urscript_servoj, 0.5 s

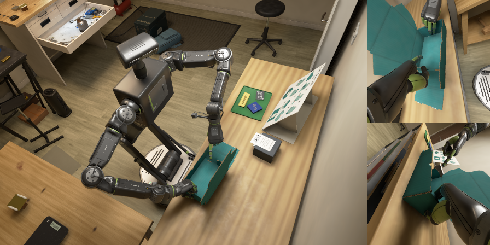R joints 48 82 -78 106 -36 21 65, 444 -312 892, 54 8 -84, 20 95 23, 2, tips 10 30 123, 24 46 124, 7 49 126, -10 44 55, -22 41 51. L joints 100 19 -110 103 85 -47 25, 422 -32 958, -8 16 -98, -46 87 18, 0, tips 28 -83 87, 27 -143 98, 5 -40 64, -10 -38 58, -21 -38 54. Torso joints 452. Base. Camera 751 -705 2138, -36 49 -79, 87 47 -11
servoj([0.8419, 1.4390, -1.3538, 1.8522, -0.6359, 0.3634, 1.1365]) # right
rq_move(249) # right
set_thumb([0.010, 0.030, 0.123]) # right
set_index([0.024, 0.046, 0.124]) # right
set_middle([0.007, 0.049, 0.126]) # right
set_ring([-0.010, 0.044, 0.055]) # right
set_little([-0.022, 0.041, 0.051]) # right
servoj([1.7519, 0.3350, -1.9225, 1.7969, 1.4829, -0.8203, 0.4301]) # left
rq_move(255) # left
set_thumb([0.028, -0.083, 0.087]) # left
set_index([0.027, -0.143, 0.098]) # left
set_middle([0.005, -0.040, 0.064]) # left
set_ring([-0.010, -0.038, 0.058]) # left
set_little([-0.021, -0.038, 0.054]) # left
set_torso([0.452])
set_base([0.000, 0.000, 0.0000])

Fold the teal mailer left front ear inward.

servoj([0.8227, 1.4205, -1.3581, 1.8244, -0.6156, 0.3699, 1.1069]) # right
rq_move(255) # right
set_thumb([0.018, 0.063, 0.108]) # right
set_index([0.017, 0.029, 0.115]) # right
set_middle([0.003, 0.028, 0.113]) # right
set_ring([-0.010, 0.043, 0.056]) # right
set_little([-0.021, 0.041, 0.050]) # right
servoj([1.7556, 0.3623, -1.9258, 1.8304, 1.4762, -0.8225, 0.4380]) # left
set_thumb([0.028, -0.083, 0.088]) # left
set_index([0.028, -0.143, 0.097]) # left
set_little([-0.020, -0.038, 0.054]) # left
set_base([0.000, 0.000, -0.0003])
